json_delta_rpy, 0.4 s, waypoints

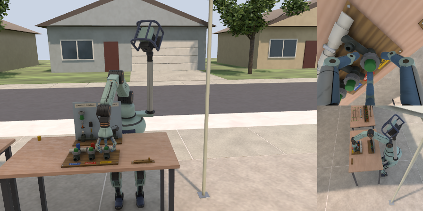R 572 -108 69, 0 0 -100, 99 15 0, 59, tips 0 -37 146, 32 19 147, -32 19 147. Base. Camera 2027 84 685, -97 9 -23, 10 100 -1

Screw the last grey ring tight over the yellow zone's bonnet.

{"arm": {"position": {"x": -0.1, "y": -0.1, "z": 0.1}, "rotation": {"roll": 0.1, "pitch": 0.4, "yaw": 49.7}, "grip": 0.42, "thumb": {"thumb_x": 0.0, "thumb_y": -0.4, "thumb_z": 0.0}, "index": {"index_x": 0.1, "index_y": 0.1, "index_z": -0.1}, "middle": {"middle_x": -0.6, "middle_y": 0.2, "middle_z": -0.1}}, "base": {"forward": -0.1, "left": 0.1, "turn_left": 0.0}}
